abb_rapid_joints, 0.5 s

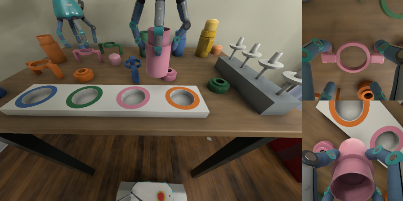R joints 94 26 -78 93 94 -85 -2, 415 -6 929, 0 0 -100, 4 100 0, 54, tips 0 -33 123, 33 0 123, 0 35 123, -34 0 123. L joints 78 44 -71 57 -92 85 -19, 604 296 882, 0 0 -100, 69 -72 1, 87, tips 0 50 123, 50 0 123, 0 -50 123, -50 0 123. Torso joints 409. Base. Camera 159 3 1003, 70 2 -71, 3 -100 0
T_ROB_R: MoveAbsJ [93.7,26.2,-78.0,93.0,93.9,-85.3,-2.4], vmax, fine, tool0;
T_ROB_R: g_MoveTo 54.1;
T_ROB_R: Set_thumb [0.0,-32.9,122.8];
T_ROB_R: Set_index [33.3,0.0,122.7];
T_ROB_R: Set_middle [0.0,34.6,122.6];
T_ROB_R: Set_ring [-34.3,0.0,123.0];
T_ROB_L: MoveAbsJ [78.4,44.2,-71.0,56.6,-91.8,85.4,-18.8], vmax, fine, tool0;
T_ROB_L: g_MoveTo 86.8;
T_ROB_L: Set_thumb [0.0,50.2,123.1];
T_ROB_L: Set_index [50.0,0.0,123.2];
T_ROB_L: Set_middle [0.0,-50.0,123.2];
T_ROB_L: Set_ring [-50.0,0.0,123.2];
Set_torso [409.1];
Set_base [0.0,0.0,0.0];

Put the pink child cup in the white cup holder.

T_ROB_R: MoveAbsJ [94.9,16.0,-78.6,94.2,92.0,-84.3,8.5], vmax, fine, tool0;
T_ROB_R: g_MoveTo 39.1;
T_ROB_R: Set_thumb [0.0,-18.9,117.9];
T_ROB_R: Set_index [14.1,0.0,116.1];
T_ROB_R: Set_middle [0.0,14.5,115.9];
T_ROB_R: Set_ring [-13.4,0.0,116.2];
T_ROB_L: MoveAbsJ [78.4,44.2,-71.0,56.5,-91.8,85.4,-18.7], vmax, fine, tool0;
T_ROB_L: g_MoveTo 87.0;
T_ROB_L: Set_thumb [0.0,49.9,123.4];
T_ROB_L: Set_index [50.4,0.0,123.2];
T_ROB_L: Set_middle [0.0,-50.3,123.2];
T_ROB_L: Set_ring [-50.4,0.0,123.2];
